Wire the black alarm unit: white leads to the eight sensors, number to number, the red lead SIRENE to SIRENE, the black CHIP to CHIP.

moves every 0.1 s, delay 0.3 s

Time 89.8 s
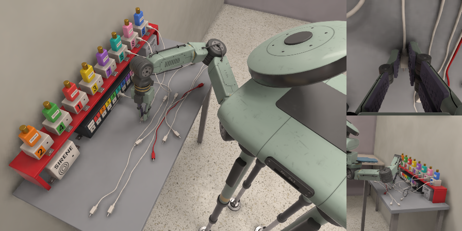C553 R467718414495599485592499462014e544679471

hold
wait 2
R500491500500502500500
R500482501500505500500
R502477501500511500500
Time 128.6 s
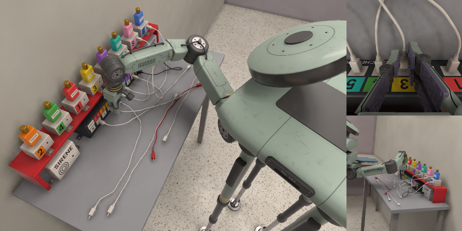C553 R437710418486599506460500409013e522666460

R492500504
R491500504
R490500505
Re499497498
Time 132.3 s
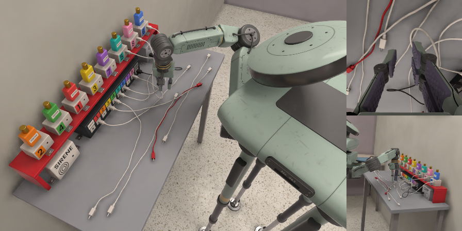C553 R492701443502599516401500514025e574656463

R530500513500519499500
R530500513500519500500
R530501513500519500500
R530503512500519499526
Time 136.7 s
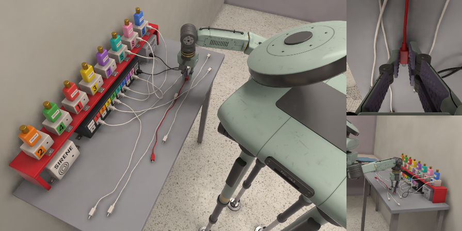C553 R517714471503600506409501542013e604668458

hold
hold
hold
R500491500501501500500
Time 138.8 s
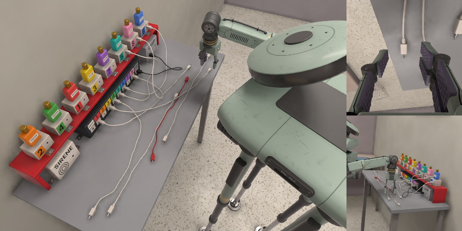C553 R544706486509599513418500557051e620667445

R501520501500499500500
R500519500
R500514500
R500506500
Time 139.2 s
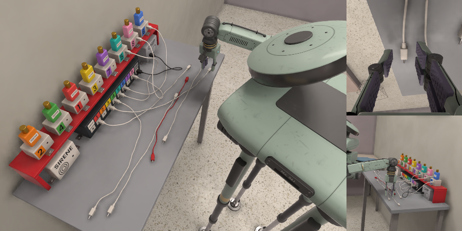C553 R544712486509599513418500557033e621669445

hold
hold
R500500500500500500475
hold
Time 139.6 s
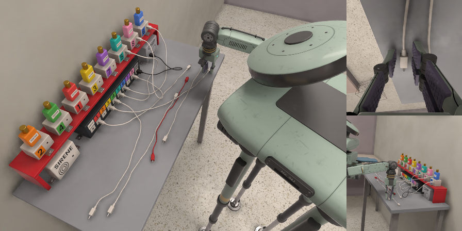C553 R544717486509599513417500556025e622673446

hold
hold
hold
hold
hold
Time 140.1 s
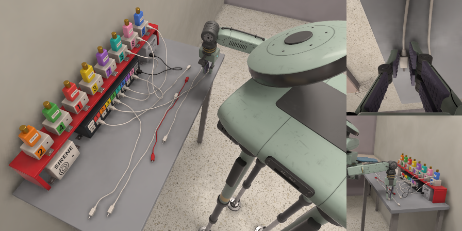C553 R544717486509599513417500556014e622673445

hold
R500490500
R499479500500498500500e497488498
R495468499500492500500e494484499
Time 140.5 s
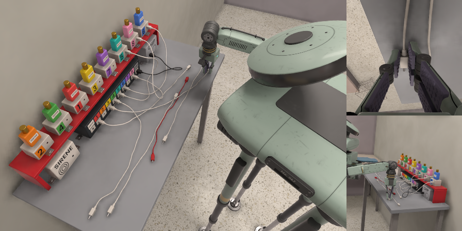C553 R544717486509599513417500556013e622673445

R490460497500486500500e491484502
R483455495500483500500e485482506
R476454493499482500500e480481509
R472456492499481500500e475480511
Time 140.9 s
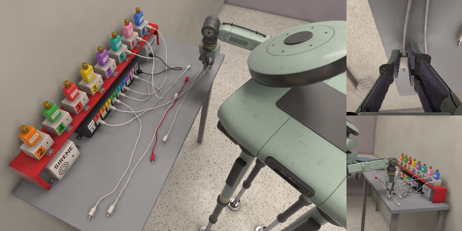C553 R544711486508599513416500554013e621669445

R470456491500481500500
R469458490500481500500
R466459489500481500500
R462467488500481500500
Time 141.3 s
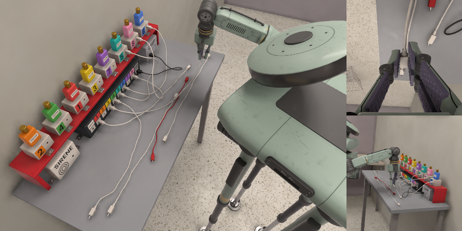C553 R534689483504599515404500526013e612660448

R456474484501481500500e462483509
R452484481501481500500e461485508
R451491480500481500500e461491510
R451496480500481500500e461494510
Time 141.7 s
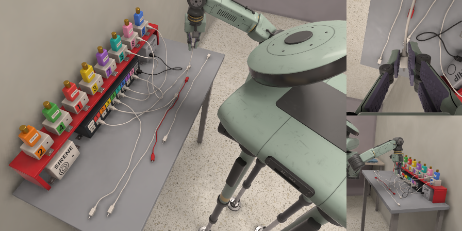C553 R519672478499599515400500498013e599653454

R450498479500481501500e460496508
R450498478500481501500e458497507
R450499478500481501500e457497505
R452501476500482501500e459498502
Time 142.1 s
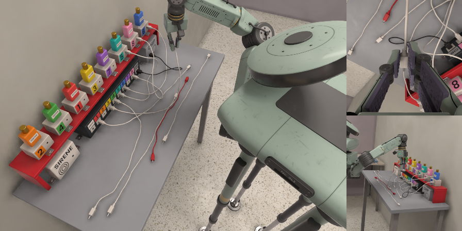C553 R498667470496599515405501470013e581648457

R454503473500481501500e459500501
R457507469500481501500e462502500
R461511465500481501500e465504499
R465515462500481501500e467506499
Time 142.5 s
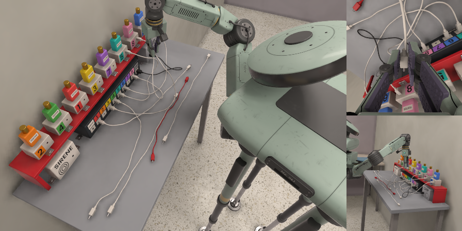C553 R477667459492599513417500444013e562646459

R466517461500481500500e467507498
R466517462500481500500e465508497
R464517463500482501500e464509495
R464515473499488501500e466507492
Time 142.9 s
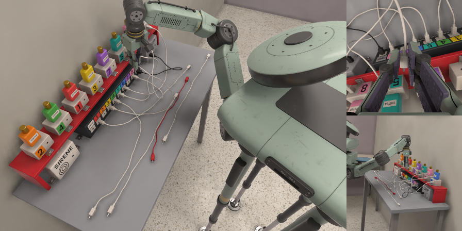C553 R461670447488599510434500425013e546648459

R463512482499493501500e467506490
R470508492500497501500e473503490
R477505497
R488502501
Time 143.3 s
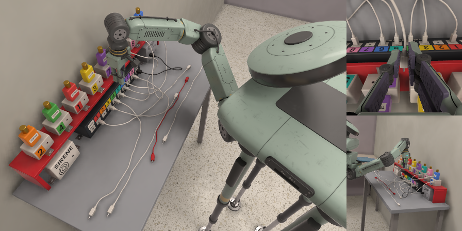C553 R446677430486599507456500410013e530651456

R497501501500500500500
hold
hold
hold
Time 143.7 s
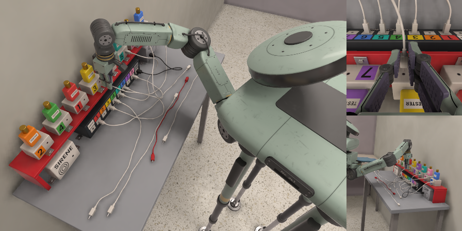C553 R433681427486599506460500408013e522652453

R499499501
R497499502
R496500502
R495500502
R495500502500500501500
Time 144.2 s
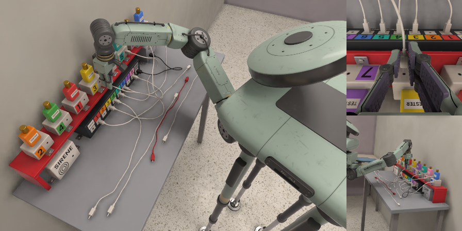C553 R433681427486599506460500408013e521652453

R495500502
R496500502
R495500502
R494500503
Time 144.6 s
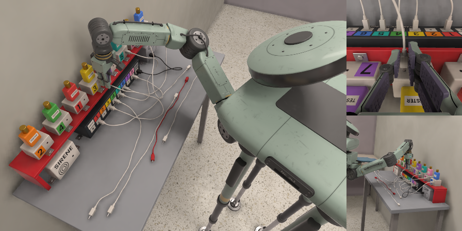C553 R431681428486599506460500408013e520653452

R494500503
R493500503
R492500504
R491500504
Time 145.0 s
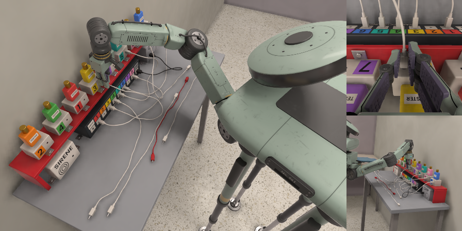C553 R430681429486599506460500408013e519653451

R491500505
R492500504
hold
hold
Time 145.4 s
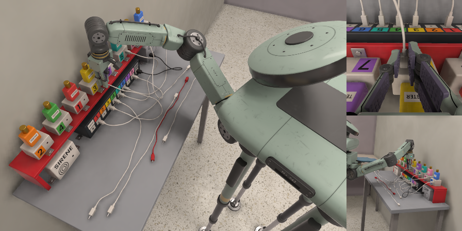C553 R429681429487599506460500408013e517653451

R496501502
R500501500501501503512
hold
R500500500
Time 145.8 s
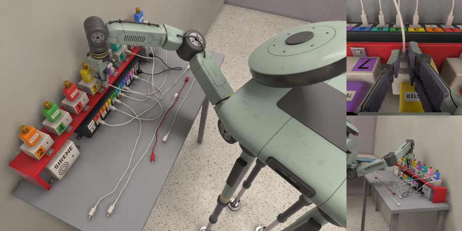C553 R429681429487599506461500408013e516653450

R501499500
R502498499
R506494497
R511490495500499500500e508492500
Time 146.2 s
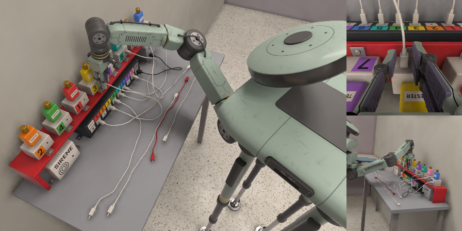C553 R429681429485599506460500408025e518653451

R518490492500493500500e513494504
R522494490500486500500e516499508
R524498489500482499500
R523499488500481499500
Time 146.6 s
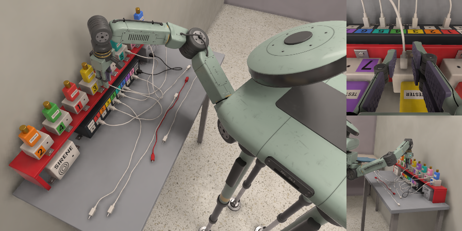C553 R432678428485599506461500408025e520652451

R521501486499481499500
R520504483499481499500
R515508481500481500500e504508507
R511510479500481500500e500508505
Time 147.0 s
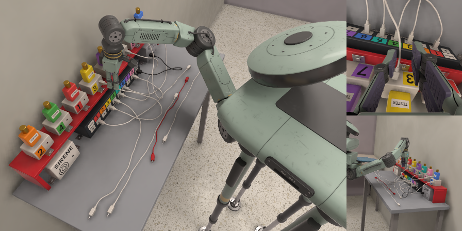C553 R442677423484599502487500401025e526653455

R510511478500481499500e497510504
R510511479499481499500e496511503
R511511480499482500500
R512511479500481500500
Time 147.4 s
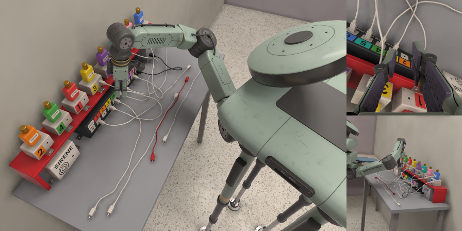C553 R449680414484599498516500401025e529657459

R513510479500481500500
R513510480500481499500
R513511481500481499500
R513511480500481500500
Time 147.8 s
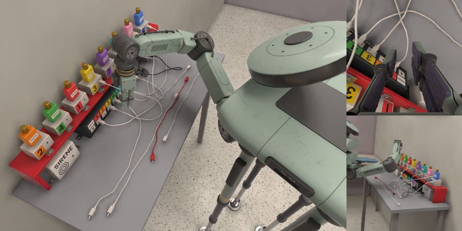C553 R453685405485599493543500410025e527661460

R514510480500481500500e498504501
R514510480499481499500e504494500
R513510480499482499500e501497499
R513511480500482500500e495506500
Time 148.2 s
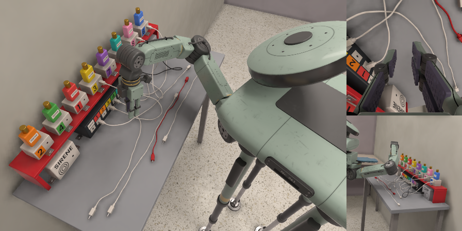C553 R459690396488599490567501426025e524667461

R513511481500482500500e491509499
R514510480500481500500
R514510480500481500500
R513511481500481500500
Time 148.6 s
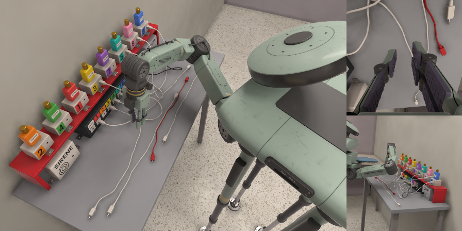C553 R465694388492599487585500447025e524667461

R513511480500481499500
R513511480500481499526e487507495
R513512480499481500500e494497495
R512512480499482500500e496493495
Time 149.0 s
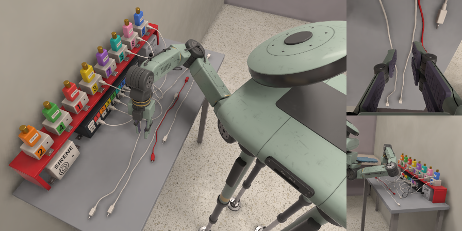C553 R471698380495599485595501470025e519671460

R512511481500487500500e492497494
R510510483500493500500e490501494
R506506490500497500500e494501497
hold
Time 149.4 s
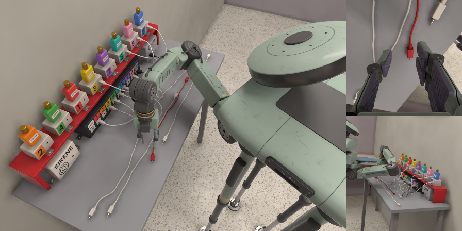C553 R477704370500599484600500501044e515671458

hold
hold
hold
R500506499499501500474
